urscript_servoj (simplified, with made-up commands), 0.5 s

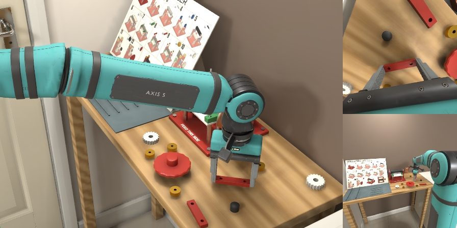R joints 24 3 104 0 73 -67, 623 -254 22, 0 0 -100, -68 73 0, 80. Base. Camera -31 -902 837, 49 66 -57, 81 -59 0
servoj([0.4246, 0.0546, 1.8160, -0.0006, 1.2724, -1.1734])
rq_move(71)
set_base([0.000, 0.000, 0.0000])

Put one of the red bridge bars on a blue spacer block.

servoj([0.3480, 0.0657, 1.6047, 0.0004, 1.4676, -1.3103])
rq_move(97)
